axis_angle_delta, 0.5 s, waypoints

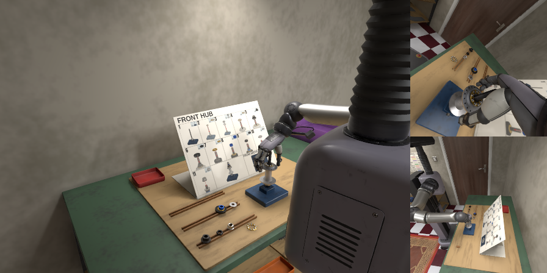R 396 -358 129, 0 0 -100, 34 94 0, 67, tips 13 -1 104, 20 79 105, 6 79 105, -8 34 55. Base. Camera -14 343 549, 67 -65 -37, -70 -72 -1

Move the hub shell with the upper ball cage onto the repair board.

position: 0.1 0.1 -0.4; rotation: -0.33 -0.93 -0.14 0.1; gripper: 6.7; thumb: 0.0 0.1 0.0; index: 0.0 0.0 0.0; middle: 0.0 0.0 0.0; ring: 0.0 0.0 0.0
base: 0.0 0.0 0.0
